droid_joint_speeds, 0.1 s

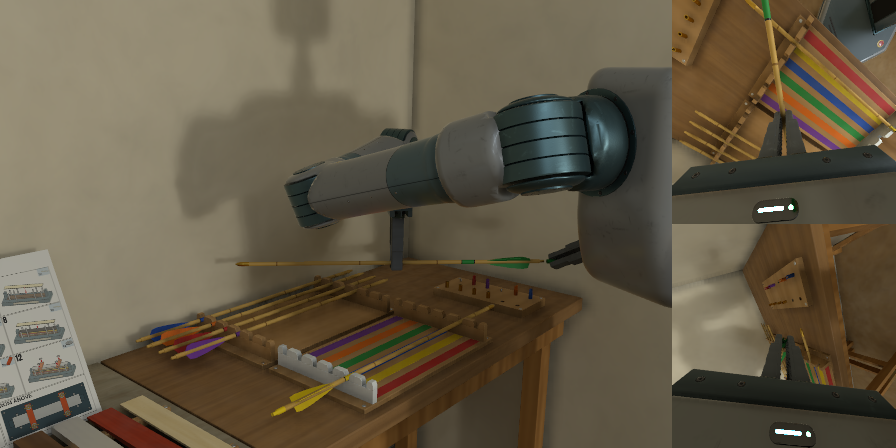R joints 0 5 13 137 39 -85 97, 548 -213 152, 75 42 -50, -63 23 -75, 9. L joints 71 23 -70 84 72 -100 127, 671 120 148, -1 -1 -100, -94 34 0, 7. Torso joints 824. Base. Camera -620 803 581, 90 -38 -23, -39 -92 0

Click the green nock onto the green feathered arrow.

[0.04, -0.08, -0.12, -0.02, -0.15, 0.01, 0.01, 1.00, 0.00, 0.00, 0.00, 0.00, 0.00, 0.00, 0.00, 1.00, 0.000, 0.000, 0.000, 0.00]
